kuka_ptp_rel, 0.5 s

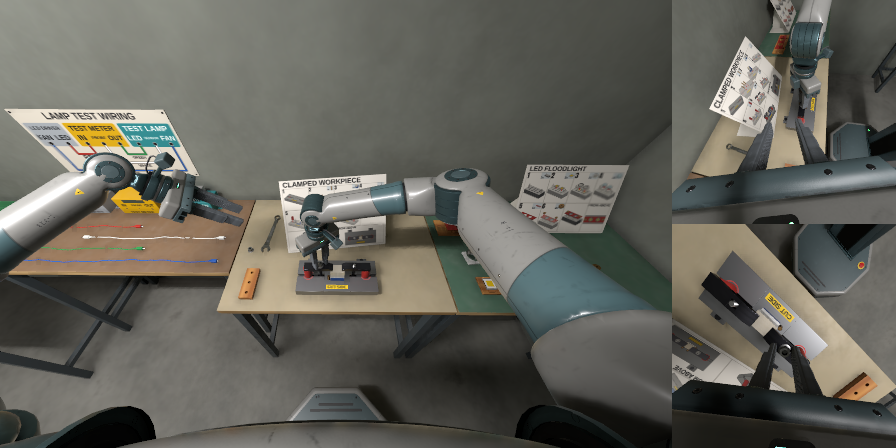R joints 77 7 -105 88 -103 73 -130, 556 56 117, 0 0 -100, -57 82 0, 28. L joints 46 67 -43 113 -77 64 -38, 568 275 346, 22 -67 -71, -95 -31 -1, 42. Torso joints 930. Base. Head 0 48. Camera 135 3 793, 67 0 -75, 0 -100 0

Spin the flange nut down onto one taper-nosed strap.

R: PTP_REL {A1 0.00, A2 -0.09, A3 0.01, A4 -0.13, A5 0.06, A6 0.09, A7 -0.17}
R: GRIP(0.0)
